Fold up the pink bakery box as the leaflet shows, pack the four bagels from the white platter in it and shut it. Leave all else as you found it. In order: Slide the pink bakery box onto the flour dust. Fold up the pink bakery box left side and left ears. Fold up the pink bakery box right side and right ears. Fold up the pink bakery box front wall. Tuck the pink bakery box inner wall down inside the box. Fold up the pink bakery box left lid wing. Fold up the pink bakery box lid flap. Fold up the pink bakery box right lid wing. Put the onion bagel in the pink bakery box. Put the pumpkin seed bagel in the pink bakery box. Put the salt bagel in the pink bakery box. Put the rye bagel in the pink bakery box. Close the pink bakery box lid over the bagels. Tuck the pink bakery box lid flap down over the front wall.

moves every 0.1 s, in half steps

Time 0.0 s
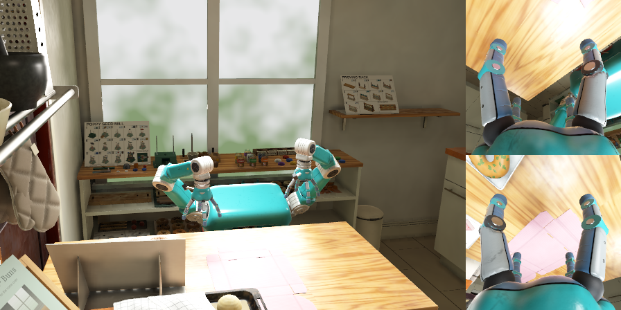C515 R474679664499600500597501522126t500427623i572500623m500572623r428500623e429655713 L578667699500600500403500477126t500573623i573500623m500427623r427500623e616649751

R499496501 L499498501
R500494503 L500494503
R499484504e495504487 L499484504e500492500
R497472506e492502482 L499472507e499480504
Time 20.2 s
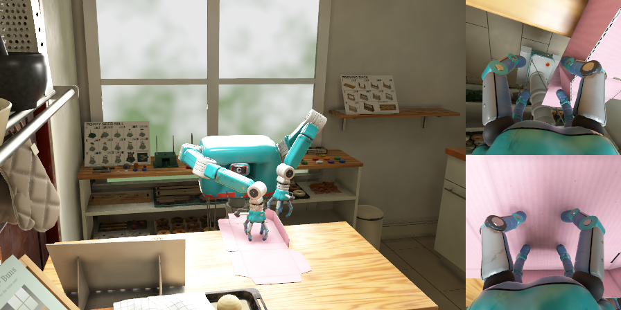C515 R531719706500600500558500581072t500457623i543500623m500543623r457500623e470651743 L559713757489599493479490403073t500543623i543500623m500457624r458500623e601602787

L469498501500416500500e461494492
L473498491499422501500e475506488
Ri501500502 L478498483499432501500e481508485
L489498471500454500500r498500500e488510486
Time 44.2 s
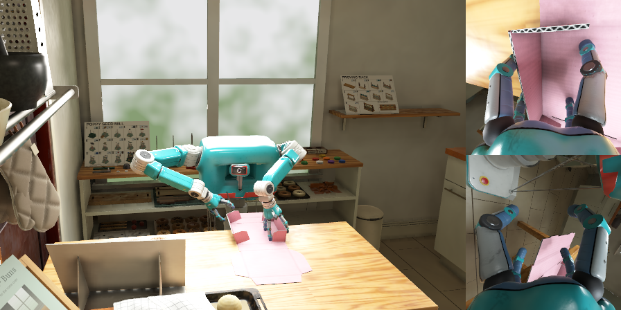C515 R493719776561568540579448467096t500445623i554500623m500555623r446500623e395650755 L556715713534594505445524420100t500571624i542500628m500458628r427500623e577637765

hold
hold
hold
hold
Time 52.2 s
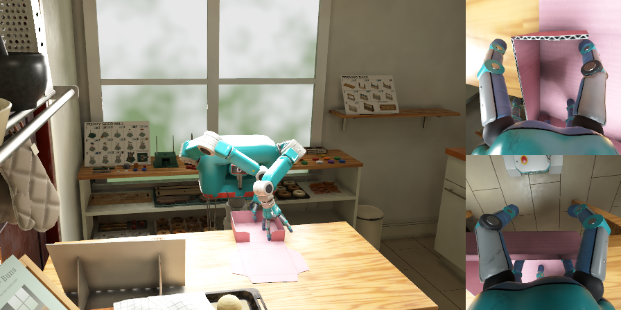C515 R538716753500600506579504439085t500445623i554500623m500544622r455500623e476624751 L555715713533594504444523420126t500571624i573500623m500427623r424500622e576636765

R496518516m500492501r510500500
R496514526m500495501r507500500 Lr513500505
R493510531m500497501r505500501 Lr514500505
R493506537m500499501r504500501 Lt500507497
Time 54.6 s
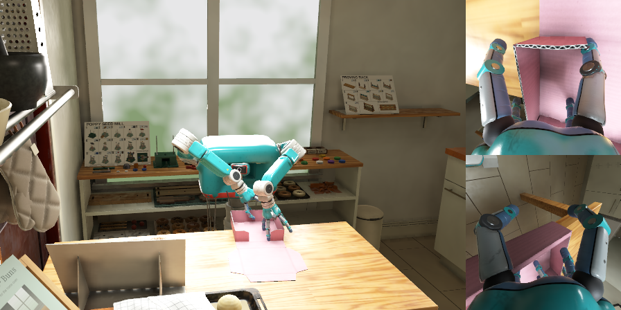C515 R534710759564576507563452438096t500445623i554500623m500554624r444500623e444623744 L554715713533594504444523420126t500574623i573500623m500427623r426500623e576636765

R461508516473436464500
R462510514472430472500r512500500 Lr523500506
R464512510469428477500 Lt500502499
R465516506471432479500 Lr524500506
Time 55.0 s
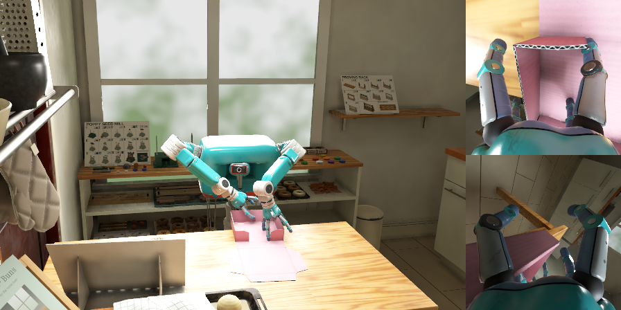C515 R527711761573563526568428485096t500445623i554500623m500554624r445500623e435628743 L554715713533594505445523420126t500574623i573500623m500427623r426500623e576636765

R476518505485456484500 Lt500501499
R487518505501484487500
R493520505r512500501
R495520506
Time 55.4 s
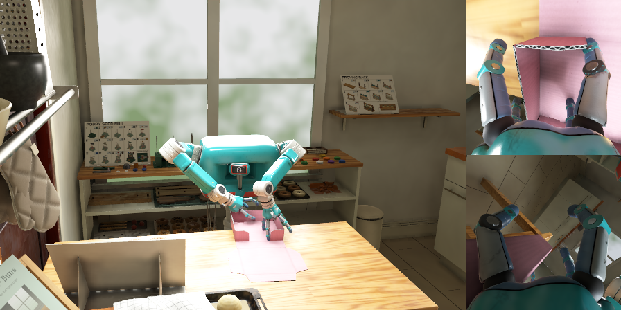C515 R524714761574558535561421503096t500445623i554500623m500554624r447500623e434632742 L554715713533594505445523420126t500574622i573500623m500427623r426500623e576636765

R496524507
R496524510r509500501 Lt500500501r525500506
R496526510r508500501
R498526511r507500501 Lt500499501
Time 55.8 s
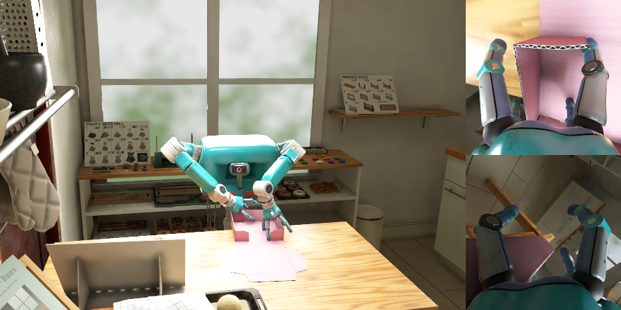C515 R524715760572561534563422505096t500445623i554500623m500554624r449500623e435631742 L554715713533594505445523420126t500574623i573500623m500427623r427500623e576637765

Rr506500501
Rr505500501
Lt500499500
Rr504500500
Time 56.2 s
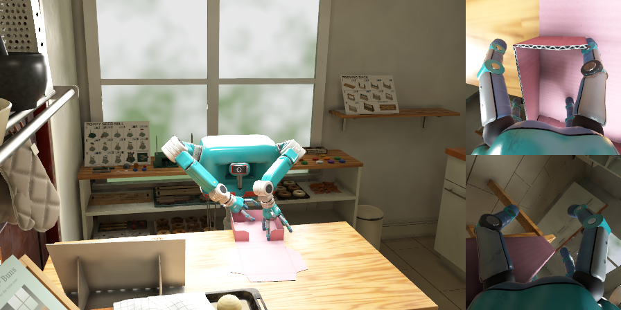C515 R524716760571562533564423506096t500445623i554500623m500554624r448500624e436630742 L554715713533594505445523420126t500574623i573500623m500427623r428500623e576637765

R498522511r509500500 Lt500498500
Rr520500499
hold
Lt500498501r522500505
hold
Lr521500505
hold
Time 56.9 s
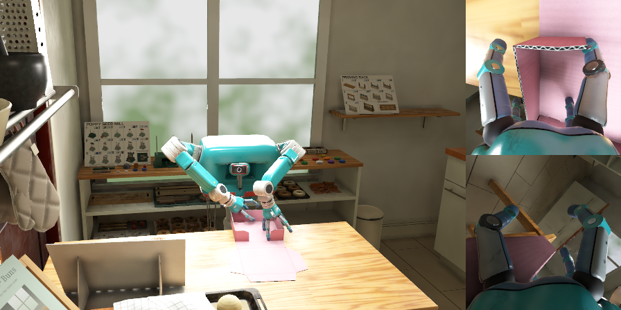C515 R524716760571562532564423506096t500445623i554500623m500554624r451500624e436630742 L554715713533594505445523420126t500574622i573500623m500427623r429500624e576637765

Lt500497501
Lt500497502r520500506
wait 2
Lr519500505
hold
R496522516 Lt500497501
R496526516 Lr518500504
R496530516
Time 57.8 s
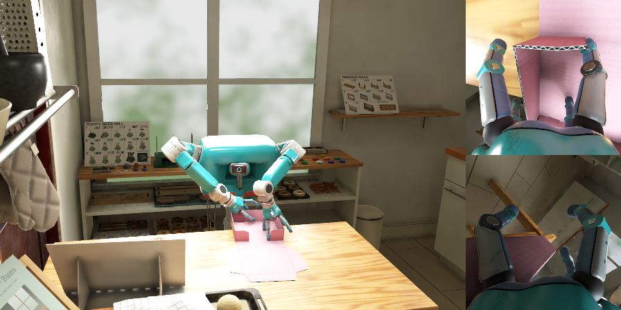C515 R524716760571562532564423506096t500445623i554500623m500554624r451500624e436630742 L554715713533594505445523420126t500573623i573500623m500427623r429500624e576637765

Lr517500504
R496526516 Lt500496501
R496514516
R496502516 Lr516500504
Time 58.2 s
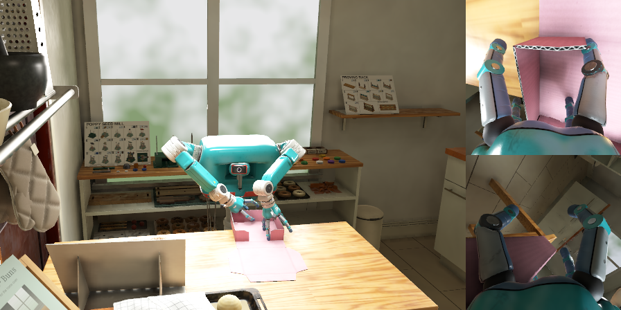C515 R524716760571563532564424506096t500445623i554500623m500554624r451500624e436630742 L554715713533594504444523420126t500573623i573500623m500427623r429500624e576636765

R497492519514498494500
R498484520508498497500 Lt500496502
R498486517507498498500 Lr516500504
hold
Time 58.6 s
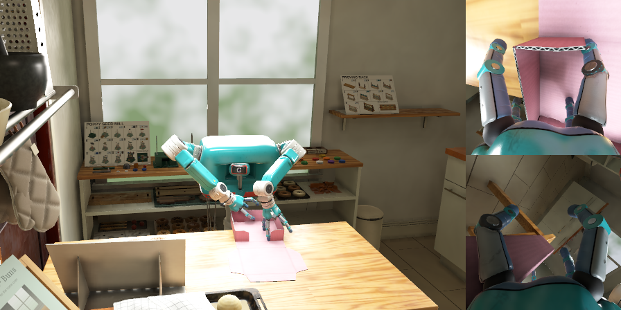C515 R524714761571562534565424504096t500445623i554500623m500554624r448500624e436628743 L554715713533594505444523421126t500573623i573500623m500427623r428500623e576636765

R499494513
Lr515500504
hold
hold
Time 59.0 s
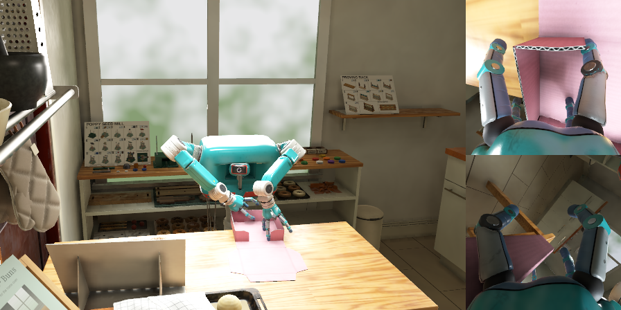C515 R524714761572561534564423502096t500445623i554500623m500554624r448500624e435629743 L554715713533594504444523421126t500573623i573500623m500427623r428500623e576636765

R500498500500500500500 L500498500500500500500
hold
Lt500499500r503500501
Rr511500499 L497500503t500502499r490500498
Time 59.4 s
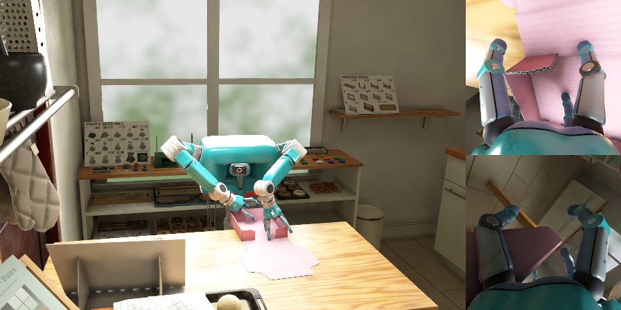C515 R524714760572561533564423502096t500445623i554500623m500554624r460500624e435629743 L554715713532595505443523421126t500569625i573500623m500425622r441500627e577636765

Lt500503498m500502501r487500496
Rr510500498 Lt500503499m500503501r486500496
R500498508501496499500 L500510503500498494500r487500495
R498496514503494500500r508500498 L503522506501496490500r490500496
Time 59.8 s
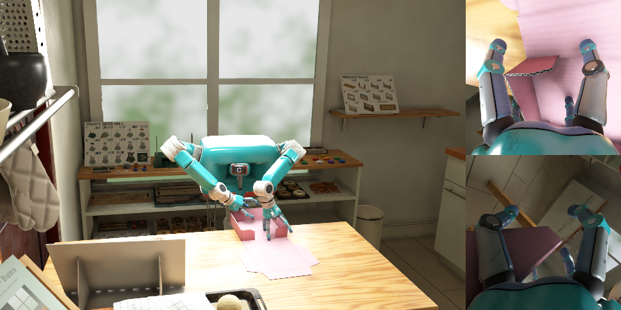C515 R524714760572561533564423502096t500445623i554500623m500554624r462500624e435629743 L555715712533594505444524421126t500572623i573500623m500426622r430500624e575636765

R499496513503494500500 L503526506501498490500m500503501
R500498508 Lm500502501r493500497
hold
Lm500502501
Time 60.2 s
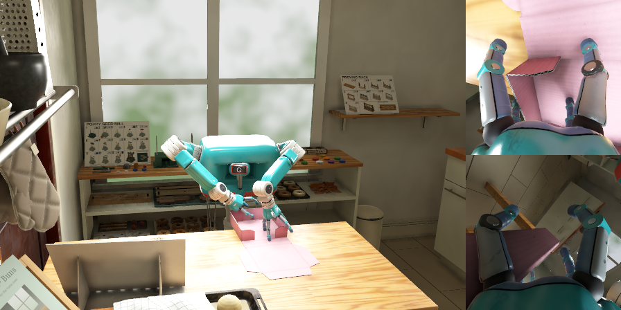C515 R524713762571560536564423503096t500445623i554500623m500554624r461500624e435628743 L555715712534594505445524420126t500573623i573500623m500427623r427500623e575637765

hold
hold
R500498500500500500500 L500498500500500500500t500499500
hold
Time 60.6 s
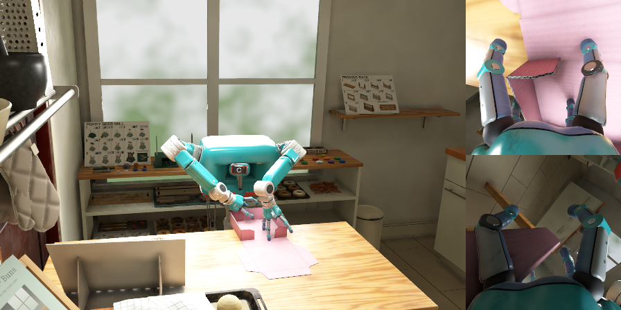C515 R524713761571560535564423502096t500445623i554500623m500554624r463500623e435629743 L555715712532595505444523421126t500573623i573500623m500428623r423500621e576636765

R500498500r509500499 Lm500502501r501500500
Lr504500502
Rr507500499 Lr505500502
R500498503 L500504503500500497500
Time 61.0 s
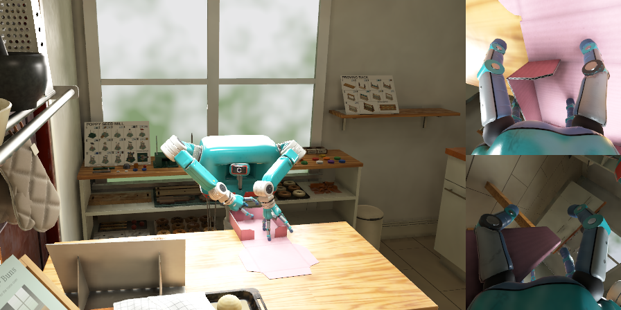C515 R524713761572560535564423502096t500445623i554500623m500554624r464500623e435629743 L555715712534594505444524420126t500573623i573500623m500427623r426500623e576636765

R500498506 L500518506501498493500
R502498507 L500526508501498490500
Lt500500501m500501501r502500501
L502528507
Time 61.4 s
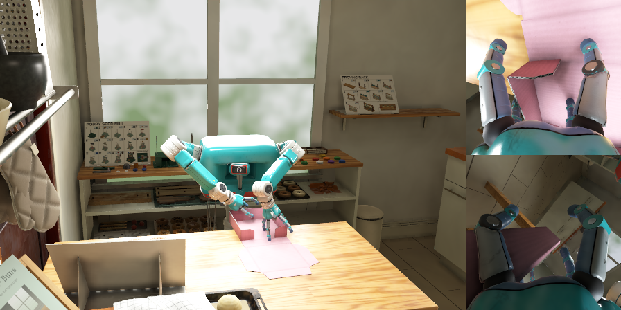C515 R524713762572560535564423503096t500445623i554500623m500554624r463500623e435629743 L555715712535594505445524420126t500573623i573500623m500427623r426500622e575637765

hold
Lr502500501
Lr503500501
R500498500500500500500 L500500500500500500500m500503501r503500502
hold
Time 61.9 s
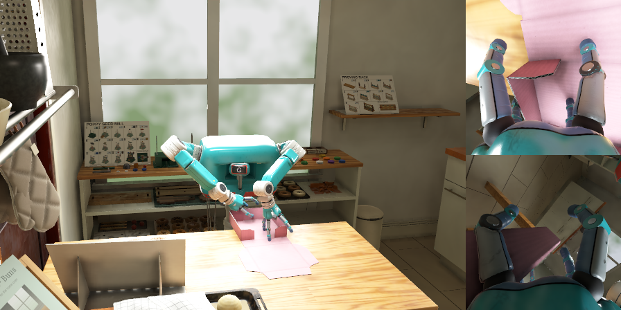C515 R524713762572560535564423503096t500445623i554500623m500554624r464500623e435629743 L555715712533594505444523420126t500573624i573500623m500426623r427500623e576636765

R500498500 Lr501500501
L499498501
Lr500500499
hold
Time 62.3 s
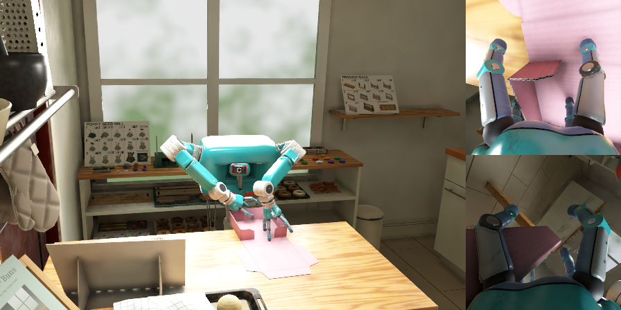C515 R524713761572561534564423502096t500445623i554500623m500554624r465500623e435629743 L555715712534594505445524420126t500573624i573500623m500427623r427500624e576637765

R500498503 L500508503500500494500
R500500506501496499500 L502520507501500493500t500500499
R500500506 L500526508502498491500
L500528508t500499499
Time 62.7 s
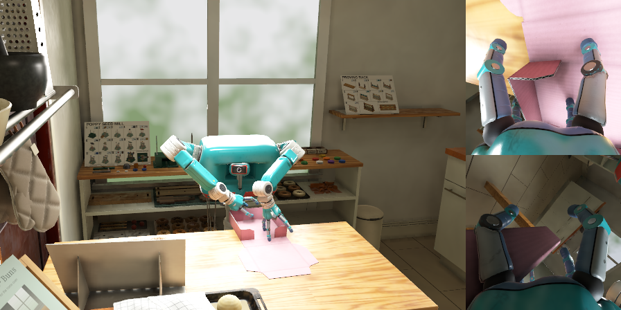C515 R524713762572560535563423503096t500445623i554500623m500554624r464500623e435629743 L555715712535593505446525420126t500574623i573500623m500428623r427500622e575637765

Lr500500501
hold
Rt500503500r503500500 Lt500498501
R504496504504506504500t500513500i491500500m500492500r501500500 L502528507500500494500t500497502r500500501
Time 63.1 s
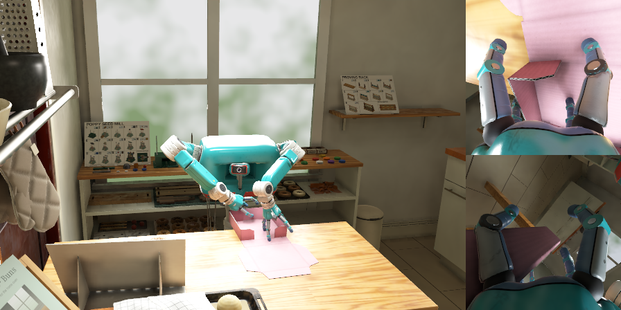C515 R524713762572560535564423503095t500445623i554500623m500554624r464500623e435629743 L555715712534594506446525420126t500574622i573500623m500428623r427500623e575638765

R507490504508520510500t500514500i488500500m500489500 L503530508497500500500
R512486505509528514500t500506500m500489500r501500500 L506532508497500503500t500497502m500502500
R512484505511530515500t500504500i495500500m500496500r501500500 L505532507499500504500
R510486504508530515500i496500500m500496500r501500500 L505532507497500506500t500497502
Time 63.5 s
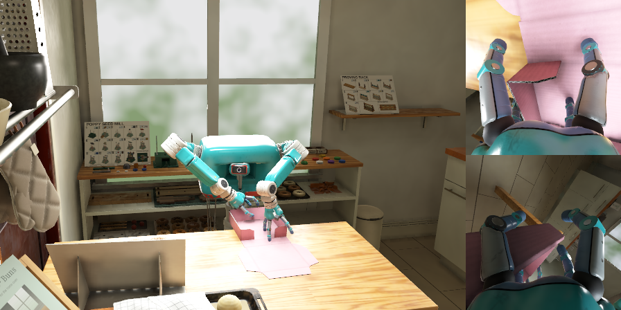C515 R525712762571565527569428489074t500456624i544500623m500545624r460500624e436626744 L555716712528596505444520420126t500574623i573500623m500428623r428500624e580636765

R509490502506528514500t500505499i494500499m500494499r510500498 L503532508497500506500
R510494501508526512500t500510498i485500498m500485498r520500496 L503530508499500501500
R510494501508526512500t500500499i499500500m500499500r501500499 Lt500497501m500500501
R510494501506526514500t500497500 Lt500496501
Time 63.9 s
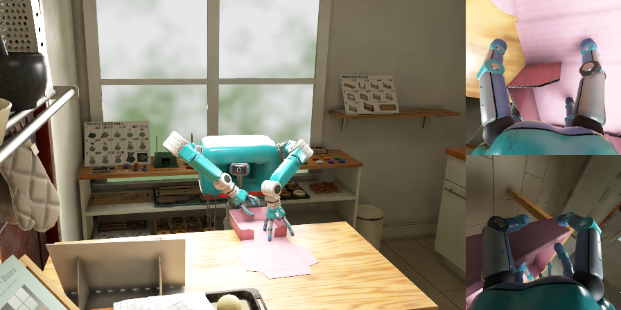C515 R528710762568572514572437470058t500464622i535500622m500535623r462500623e437624745 L556717712519598503442513419126t500573623i573500623m500428623r427500624e585636765

R511494502506526514500t500495501
R511496499505526513500r499500499 Lm500501500
R510500498505526513500i502500500
R510502495505526513500
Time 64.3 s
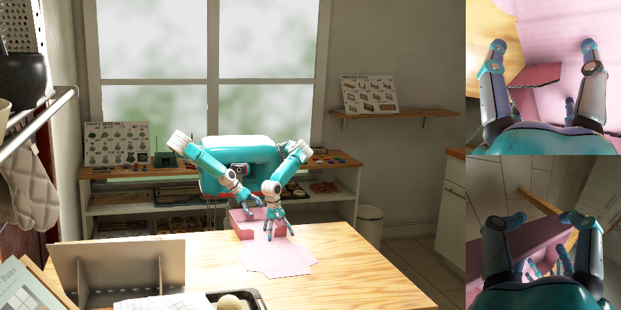C515 R530710761564577505571445456069t500459623i540500623m500541623r457500623e442622745 L556717712519598503442514419126t500573623i573500623m500427623r427500624e585636765

R511502494506524514500r501500500 Lr500500499
R511502494506524514500
R513502495505526513500r501500501
R510506498504516520500 L499524507t500495501
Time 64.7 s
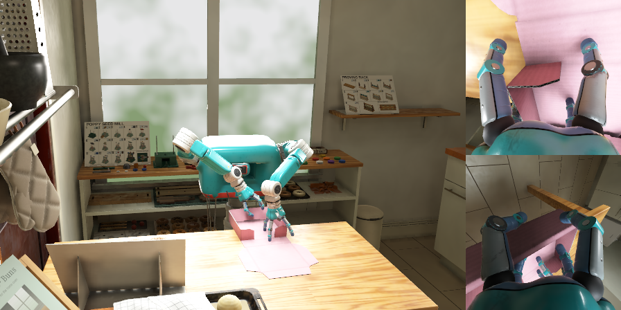C515 R532711760554584496566454440069t500459623i541500623m500541623r458500622e449620746 L556717712519598503442513419126t500574623i573500623m500428623r427500622e585636765

R506508500503500527500 Lt500495502m500500501
R506506500501492531500e571454541 Lr500500501
R506506500502490534500r502500501
R503508503502490534500 Lt500494502
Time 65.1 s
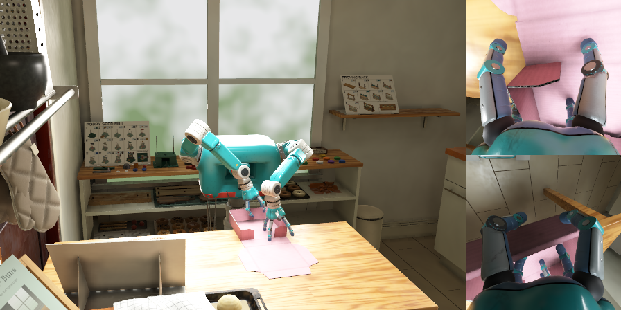C515 R533712759538593497574468441069t500459623i541500623m500541623r458500623e463612753 L556717712519598503442513419126t500574623i573500623m500426623r427500622e585636765

R502508504503492530500 Lm500503501
R500508503503492527500
R500508500501492525500r502500500
R501508501501492525500 Lm500503501
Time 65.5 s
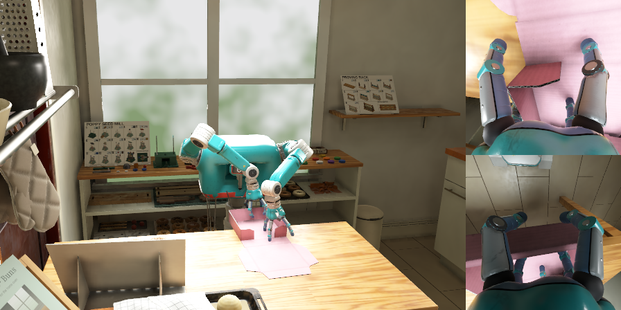C515 R533714760514599500584488447069t500459623i541500623m500541623r459500624e469616752 L556717712519598503442514420126t500573623i573500623m500427623r427500623e585636765

R501510501501492525500
R500508503501494520500 Lr501500501
Lt500493503
Rr502500499
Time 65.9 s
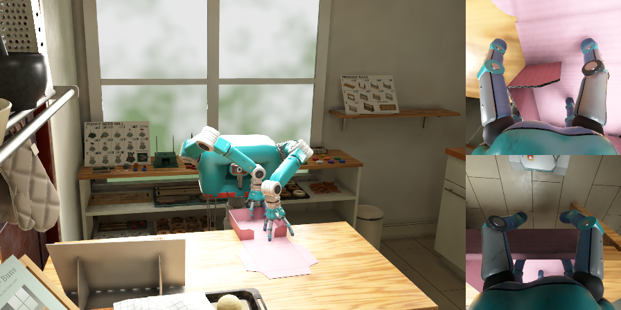C515 R533716760500600500587500451069t500459623i541500623m500542623r459500624e474619753 L556717712519598503442513420126t500573623i573500623m500428623r427500623e585636765

hold
hold
R500504497500500500500t500505500i495500500r501500500 Lm500501500
R500508497r500500501
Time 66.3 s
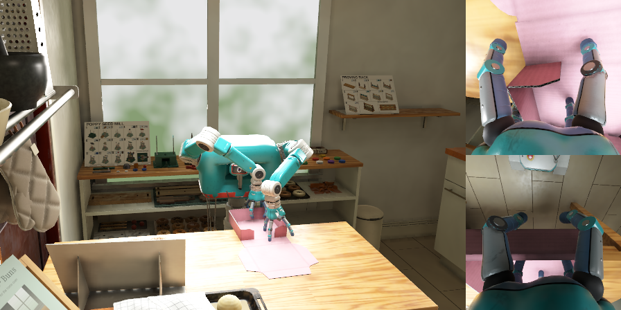C515 R533716760500600500587500451067t500461623i540500623m500542623r459500623e474620753 L556717712519598503442513420126t500573623i573500623m500428623r427500623e585636765

R500510497t500505500i495500500 Lt500493502
R501510499t500505500i495500500
Rt500505500i495500500
R500502497t500505500i495500500r501500500 Lr501500500
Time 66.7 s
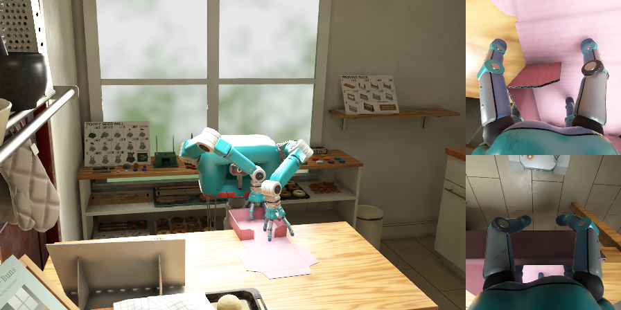C515 R533718760500600500587500451061t500467623i534500623m500542623r458500624e475621752 L556717712519598503442513420126t500573623i573500623m500428623r427500623e585636765

Rt500505500i495500500
R500500497t500505500i495500500 Lm500499500
Rt500505500i495500500 Lt500492502
R500498497t500505500i495500500
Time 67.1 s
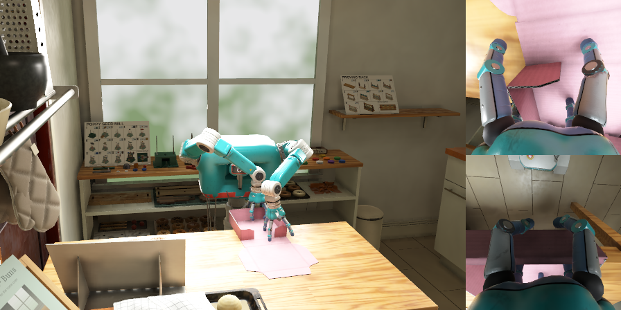C515 R533718759500600500587500451056t500472623i529500623m500542623r458500624e475621752 L556717712519598503442513420126t500573623i573500623m500427623r427500623e585636765

Rt500505500i495500500 Lt500492503
R500496497t500505500i495500500 Lm500501501
Rt500505500i495500500
Rt500505500i495500500 Lm500502501
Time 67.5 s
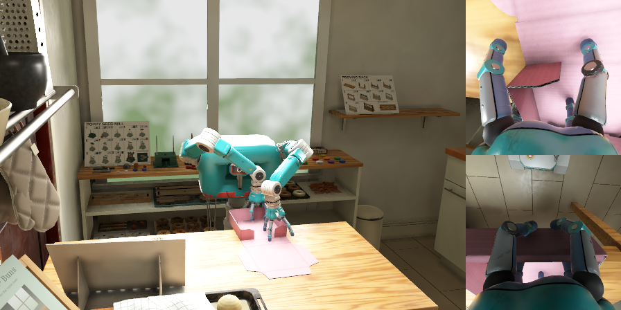C515 R533718759500600500587500451051t500478623i524500623m500542623r458500624e474621752 L556717712519598503442513420126t500573623i573500623m500426623r427500623e585636765

R501496499t500505500i495500500
Rt500505500i495500500 Lm500503501
Rt500505500i495500500 Lt500492503
Rt500505500i495500500
